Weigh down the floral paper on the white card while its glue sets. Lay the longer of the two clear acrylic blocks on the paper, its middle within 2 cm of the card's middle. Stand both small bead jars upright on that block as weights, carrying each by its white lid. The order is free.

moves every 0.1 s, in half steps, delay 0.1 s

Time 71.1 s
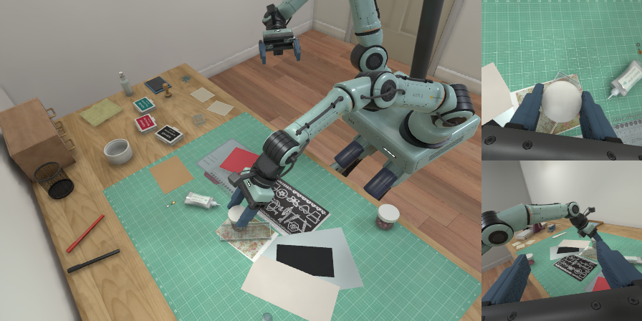C547 R523624470501507400400500499094e587583538 L482677365448583480464500593051e576623418

hold
hold
hold
L495508499
L491518496
L491524496499498498500
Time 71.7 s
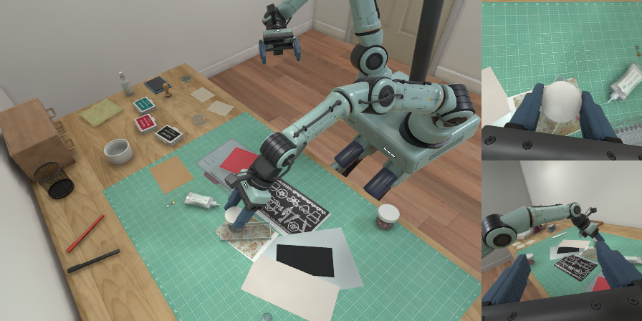C547 R523624470501507400400500499094e587583538 L480678365447582480464500593051e575626416

L493524495
L495518499
L497512499
hold
L500502500
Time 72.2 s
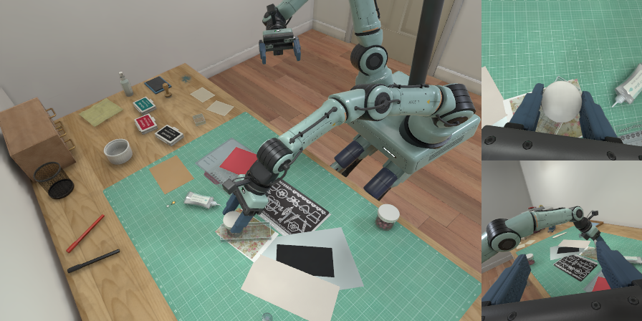C547 R523624470501507400400500499094e587583538 L479682364447582479464500593051e574630415

hold
hold
L500500500
hold
L500500500500500500518
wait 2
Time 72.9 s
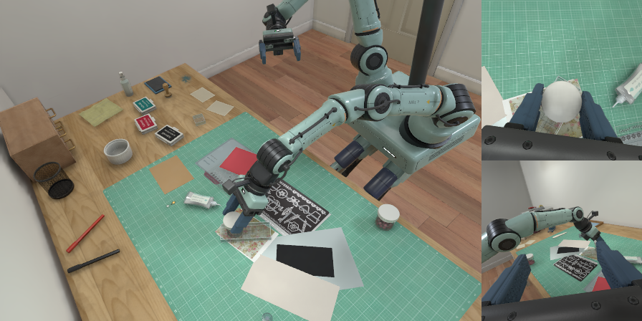C547 R523624470501507400400500499094e587583538 L479682364447582479464500593069e574630415

hold
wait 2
L508490502500500500505
L522478506
L551460507500498500500
L582452510502496499500
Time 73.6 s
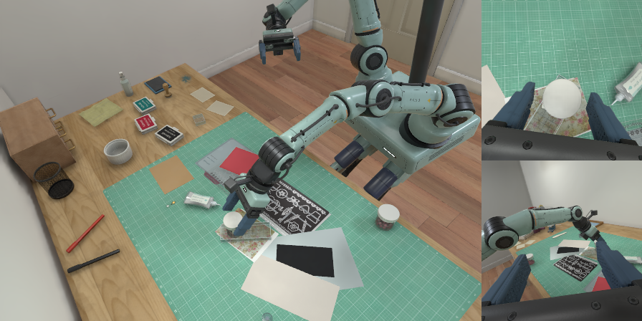C547 R523624469501507400400500499094e587583538 L481680364447582479464500593074e574628416

L610452510501492497500
L628462509501488495500
L636474506503486494500
L639482504505486493500
L640488502505486493500
